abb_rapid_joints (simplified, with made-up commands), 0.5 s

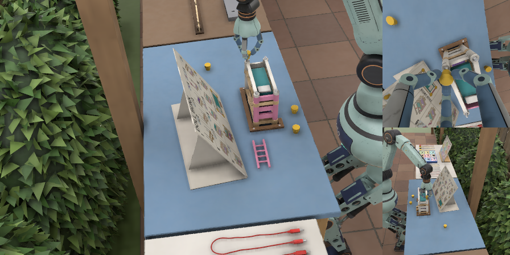R joints 36 9 110 8 53 -169, 336 -247 198, 0 0 -100, -62 78 0, 21, tips 0 -19 146, 16 9 146, -15 9 146. Torso joints 196. Base. Camera 548 1048 1164, 1 -70 -71, -99 8 -10
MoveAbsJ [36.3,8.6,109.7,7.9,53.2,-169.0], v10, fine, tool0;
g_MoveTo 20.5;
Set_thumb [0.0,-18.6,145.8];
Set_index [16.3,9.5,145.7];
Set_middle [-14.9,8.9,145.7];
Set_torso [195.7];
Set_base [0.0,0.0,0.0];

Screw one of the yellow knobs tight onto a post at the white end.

MoveAbsJ [36.5,9.4,110.1,8.0,51.9,-169.7], v20, fine, tool0;
g_MoveTo 5.8;
Set_thumb [0.0,-6.7,139.8];
Set_index [1.3,0.5,137.7];
Set_middle [-0.5,0.7,137.0];
Set_base [0.1,0.0,0.0];
